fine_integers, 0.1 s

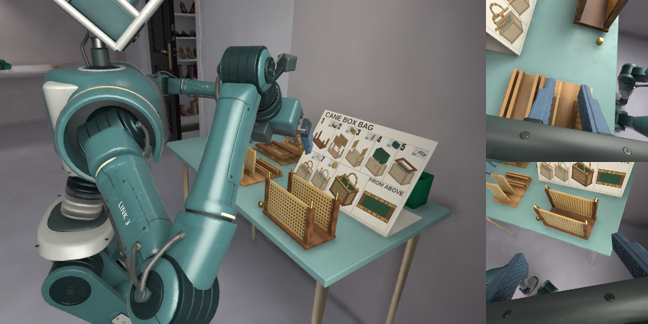R 352 -277 1121, 50 50 -71, 71 -70 1, 110. L 483 238 942, 17 -65 -74, -97 -24 0, 30. Base. Camera 107 -795 1321, 29 87 -40, 95 -31 2
35212,-27696,112076,-24589,-10364,-10131,11000,48287,23830,94150,20300,-15887,7894,3025,0,0,0

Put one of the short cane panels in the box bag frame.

35215,-27709,112071,-24591,-10364,-10130,11000,48298,24281,94089,20324,-15894,7868,3025,1,-21,3
